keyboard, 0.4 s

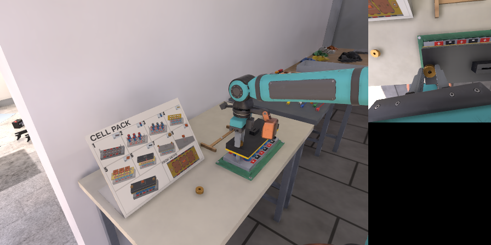R 196 476 723, -1 100 1, 56 0 83, 27. Base. Camera 605, -2 46 89, 100 5 0

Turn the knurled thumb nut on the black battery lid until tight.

> z11
